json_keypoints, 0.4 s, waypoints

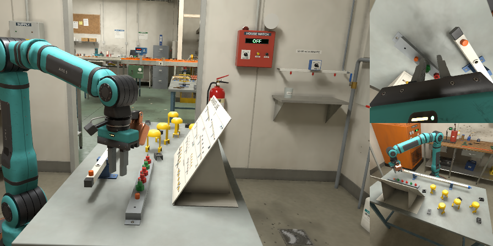R 554 -236 102, -1 -1 -100, -94 33 1, 28. Camera 865 -1007 446, -16 96 -24, 98 17 4
{"arm": {"points": [554.9, -234.5, 222.3, 576.4, -243.7, 102.1, 531.0, -227.6, 102.4]}}

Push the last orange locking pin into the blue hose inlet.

{"arm": {"points": [612.5, -241.8, 185.7, 635.3, -249.8, 65.7, 589.9, -233.6, 65.7]}}
